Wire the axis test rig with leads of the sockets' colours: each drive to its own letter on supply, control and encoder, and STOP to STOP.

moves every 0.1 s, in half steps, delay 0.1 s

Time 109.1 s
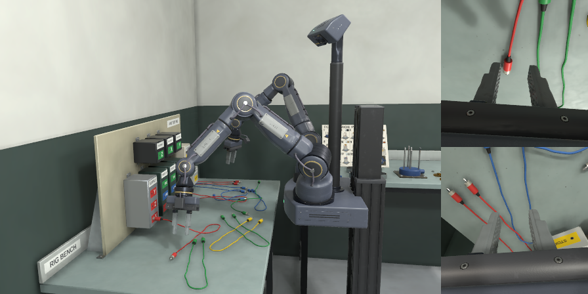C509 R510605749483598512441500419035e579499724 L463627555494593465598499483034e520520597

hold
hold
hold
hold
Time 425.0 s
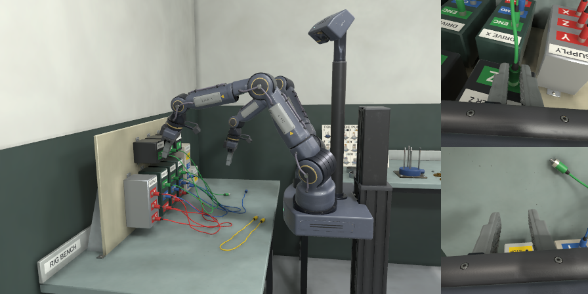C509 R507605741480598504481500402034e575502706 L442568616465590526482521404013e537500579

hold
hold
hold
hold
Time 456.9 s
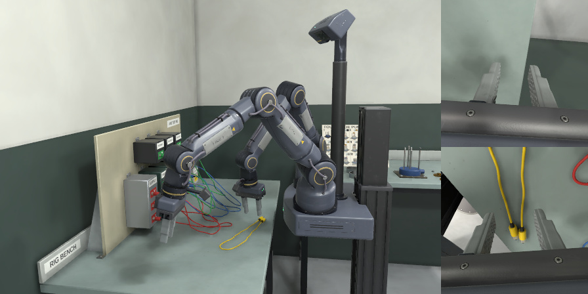C509 R529627608511598518415500553048e568509617 L460605496480598504480500402034e529512535

R506524505
R509548510
R508552512
R507544510
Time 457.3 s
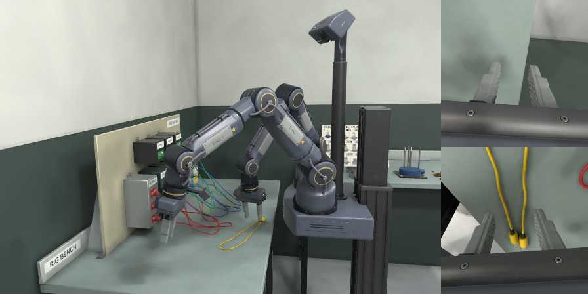C509 R530635609511598518415500553048e565513615 L460605496480598504480500402034e529513535

R507536508
R506530506e479516498
R504518505e484510501
Re494502500
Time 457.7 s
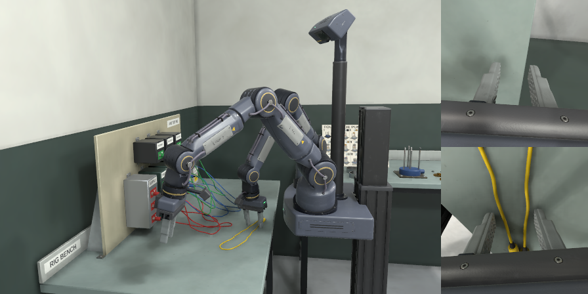C509 R531642611511598518415500553048e561516614 L460605496480598504480500402034e529512535

hold
R503500501498500501497
hold
R503500501500500500497
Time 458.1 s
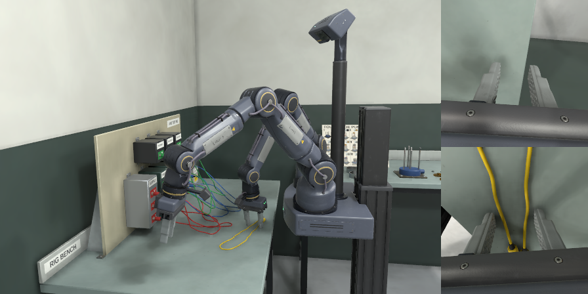C509 R531642611511598517415500553048e561516614 L460605496480598504480500402034e529512535

hold
hold
R503500501500500500497
hold
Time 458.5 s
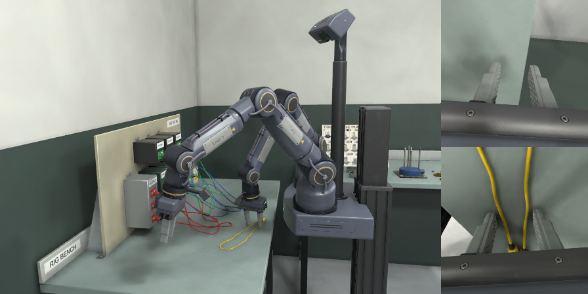C509 R531642611511598518415500553042e561516614 L460605496480598504480500402034e529512535

R501500502500500500497
hold
R503500501500500500497
hold
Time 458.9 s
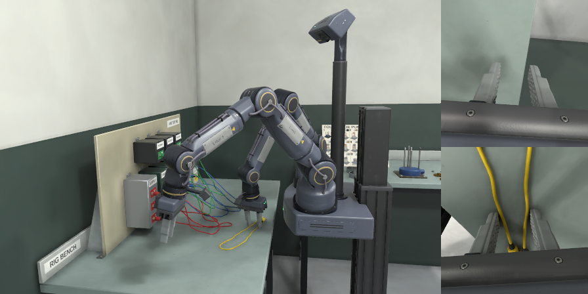C509 R531642611511598518415500553036e561516614 L460605496480598504480500402034e529512535

R503500501500500500497
hold
R503500501500500500497
hold
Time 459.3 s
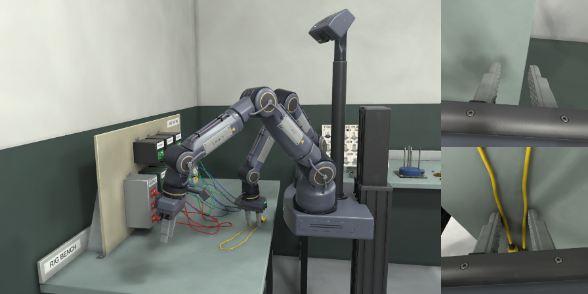C509 R531642611511598518415500553030e561516614 L460605496480598504480500402034e529512535

R503500501498500501497
hold
R503500501500500500497
hold
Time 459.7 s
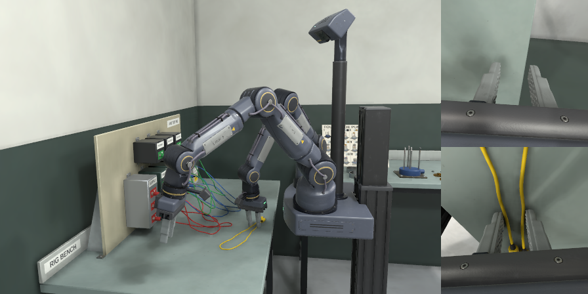C509 R531642611511598517415500553024e561516614 L460605496480598504480500402034e529512535

R503500501500500500497
hold
R501500502500500500497
hold
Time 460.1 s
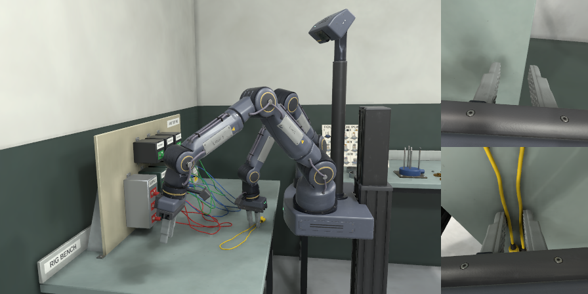C509 R531642611511598518415500553019e561516614 L460605496480598504480500402034e529512535

R503500501500500500497
hold
R503500501500500500497
hold
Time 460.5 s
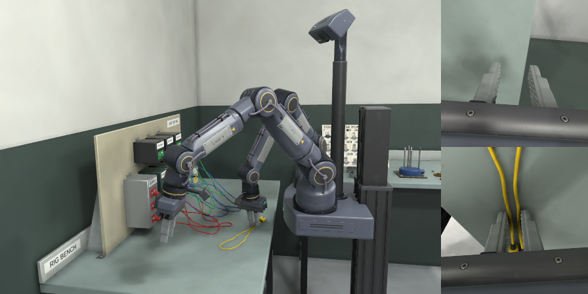C509 R531642611511598518415500553013e561516614 L460605496480598504480500402034e529512535

R503500501500500500497
hold
R503500501500500500497
hold
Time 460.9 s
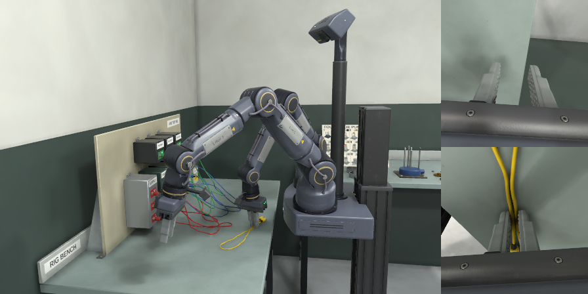C509 R531642611511598518415500553007e561516614 L460605496480598504480500402034e529512535

hold
hold
hold
hold
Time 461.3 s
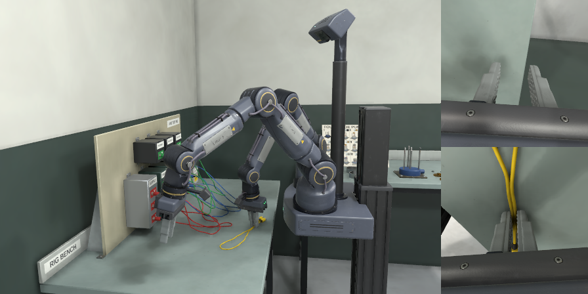C509 R531642611511598518415500553007e561516614 L460605496480598504480500402034e529512535

R503478518500498500500
R504456541500494500500
R507450563498492501500
R508454579500492500500
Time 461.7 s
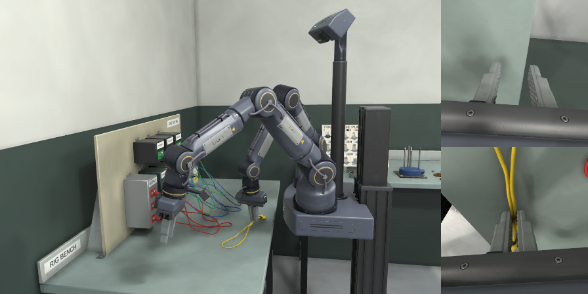C509 R532635618510598518413500550007e564509620 L460605496480598504480500402034e529512535

R507458588500490500500
R507460590500488500500
R510468591500488500500
R509474596502488499500
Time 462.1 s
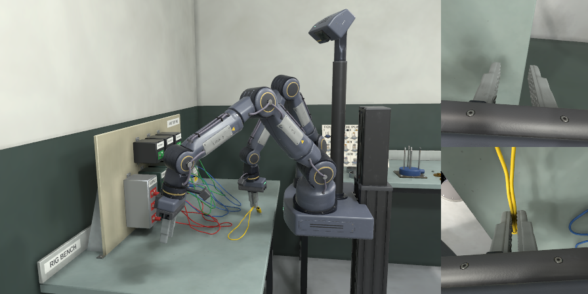C509 R533627637509598518410500543007e566500633 L460605496480598504480500402034e529512535

R507482596502486499500
R507488596500484500500
R508492598500484500500
R508494598500484500497
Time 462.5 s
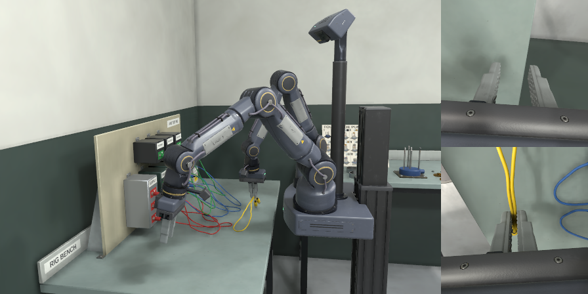C509 R534624656507598519406500534007e566497643 L460605496480598504480500402034e529512535

R506494599502484499500
R506494599502482499500e497494564
R501496598500480500500e496496568
R499500597500478500500e494500567
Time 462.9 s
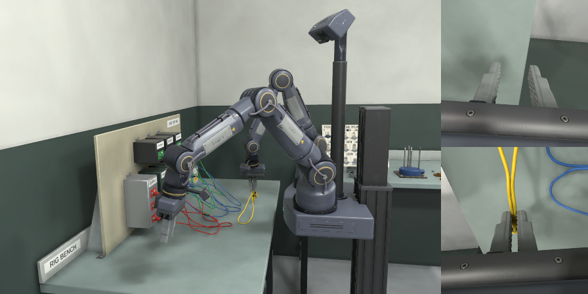C509 R535623679504598519402501519005e565494660 L460605496480598504480500402034e529513535

R492504597503476501500e489506564
R486508595503474501500e489510564
R482510596500472500500e487514567
R479512593500470500506e487516567
